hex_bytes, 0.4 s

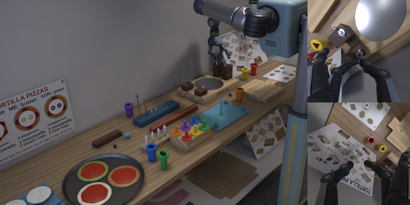R 606 627 2171, 0 100 0, -15 0 -99, 25, tips 0 -22 144, 23 101 131, 0 21 146, -23 98 133. L 347 774 2021, 8 100 0, -100 8 6, 0, tips 0 9 144, 23 -78 145, 0 -6 146, -23 -87 141. Base. Camera 949, -4 47 88, 100 8 0

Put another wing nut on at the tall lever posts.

800800800800800800CB38008008008008008008008008008008008007DD7F9817800800800FFF800800800800800800800800800800800800800800800
